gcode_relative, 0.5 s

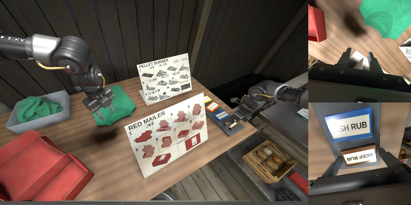R 530 -507 28, 0 0 -100, 51 -86 0, 110. L 459 224 230, 1 0 -100, 82 -57 1, 50. Base. Head 0 48. Camera 129 0 663, 67 0 -74, 0 -100 0

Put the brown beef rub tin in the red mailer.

T1 G91 G1 X0.0 Y0.0 Z0.0 A0.0 B0.0 C0.0 S89.0
